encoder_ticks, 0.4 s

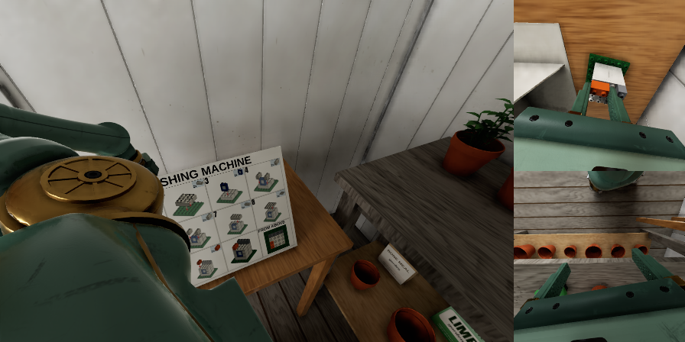R joints 108 53 -94 118 -119 110 -151, 430 -227 1017, 0 0 -100, 0 100 0, 110. L joints 77 130 -111 107 124 -49 -51, 136 602 858, 25 -11 -96, 42 91 1, 30. Torso joints 306. Base. Head 55 42. Camera 126 69 1349, 43 61 -67, 82 -57 0
3282,2654,974,3389,699,3301,328,110,2928,3531,780,3268,3460,1495,1463,30,306,0,0,2048,2673,2525

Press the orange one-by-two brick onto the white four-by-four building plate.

3282,2650,974,3388,699,3302,329,110,2938,3518,761,3255,3455,1507,1455,20,306,0,0,2048,2672,2525
